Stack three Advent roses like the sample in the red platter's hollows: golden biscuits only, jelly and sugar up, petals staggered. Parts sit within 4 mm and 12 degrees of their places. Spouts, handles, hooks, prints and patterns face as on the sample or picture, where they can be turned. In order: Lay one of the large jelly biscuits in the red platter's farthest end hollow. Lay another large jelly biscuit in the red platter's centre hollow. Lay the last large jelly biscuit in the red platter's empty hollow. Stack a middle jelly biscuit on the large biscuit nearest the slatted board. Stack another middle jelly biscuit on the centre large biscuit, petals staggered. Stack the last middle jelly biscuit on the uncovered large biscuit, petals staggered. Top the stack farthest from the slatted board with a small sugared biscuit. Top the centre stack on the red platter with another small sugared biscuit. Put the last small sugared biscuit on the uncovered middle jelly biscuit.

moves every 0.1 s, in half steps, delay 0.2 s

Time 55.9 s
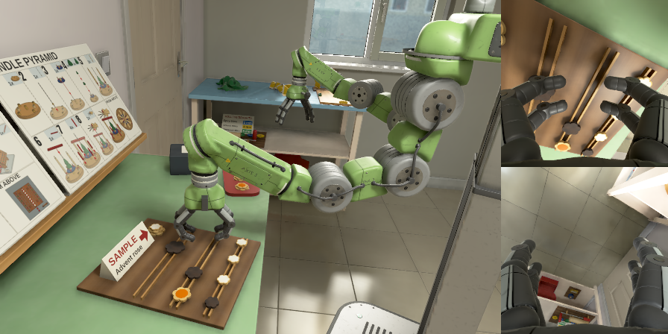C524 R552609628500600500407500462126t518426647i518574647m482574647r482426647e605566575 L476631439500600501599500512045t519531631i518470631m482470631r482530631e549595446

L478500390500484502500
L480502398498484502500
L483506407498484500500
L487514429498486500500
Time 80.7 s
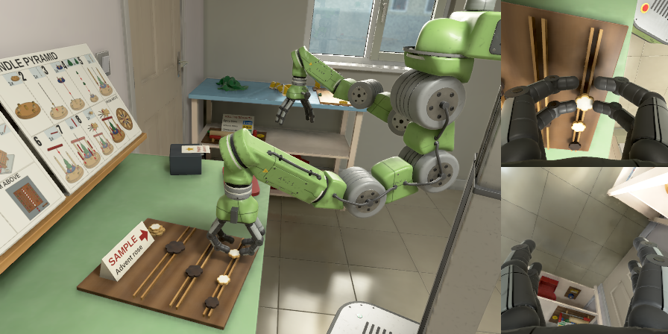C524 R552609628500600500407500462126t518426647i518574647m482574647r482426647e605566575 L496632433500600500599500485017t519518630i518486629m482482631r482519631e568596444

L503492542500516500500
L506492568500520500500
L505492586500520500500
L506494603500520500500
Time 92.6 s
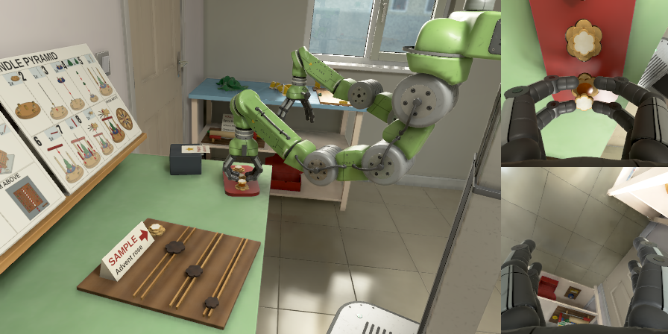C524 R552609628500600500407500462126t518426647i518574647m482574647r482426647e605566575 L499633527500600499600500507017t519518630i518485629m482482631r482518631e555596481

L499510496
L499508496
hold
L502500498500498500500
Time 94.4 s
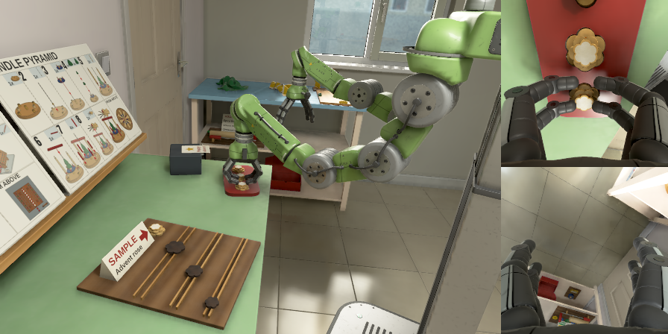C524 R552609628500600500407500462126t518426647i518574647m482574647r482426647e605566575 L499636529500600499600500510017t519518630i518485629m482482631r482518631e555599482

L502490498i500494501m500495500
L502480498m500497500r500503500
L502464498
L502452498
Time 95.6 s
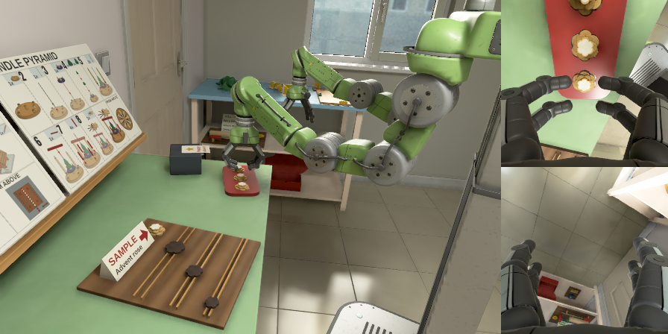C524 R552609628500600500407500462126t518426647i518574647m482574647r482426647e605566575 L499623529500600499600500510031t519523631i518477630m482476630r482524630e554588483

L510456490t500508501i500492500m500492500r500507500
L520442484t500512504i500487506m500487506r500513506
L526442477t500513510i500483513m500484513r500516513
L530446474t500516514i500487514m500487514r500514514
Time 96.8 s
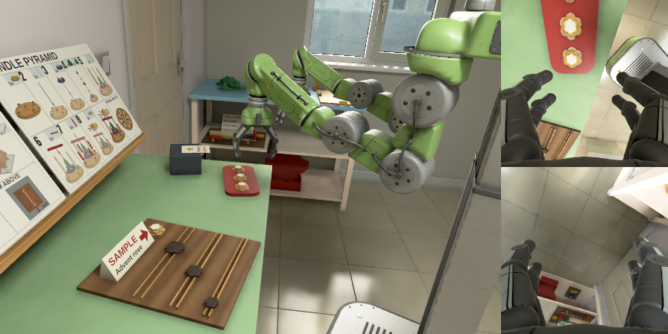C524 R552609628500600500407500462126t518426647i518574647m482574647r482426647e605566575 L508605521500600499600500510085t519550647i518449647m482449647r482550646e563571476

hold
hold
hold
hold
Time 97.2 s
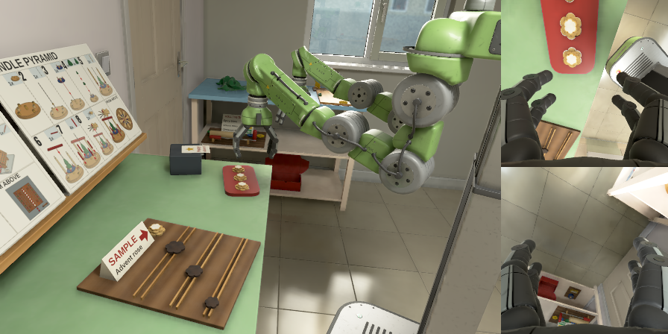C524 R552609628500600500407500462126t518426647i518574647m482574647r482426647e605566575 L508605521500600499600500510085t519550647i518449647m482449647r482550646e563570476

hold
hold
hold
hold
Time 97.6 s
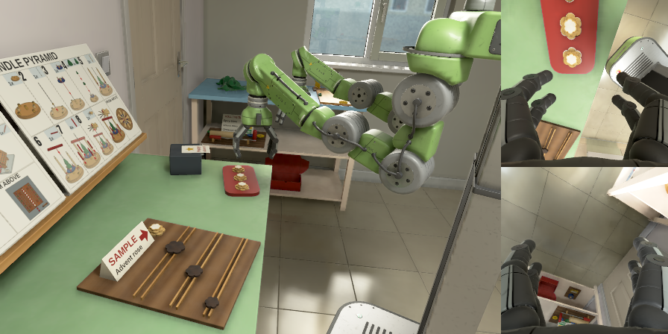C524 R552609628500600500407500462126t518426647i518574647m482574647r482426647e605566575 L507605521500600499600500510085t519550647i518449647m482449647r482550646e563570476

done
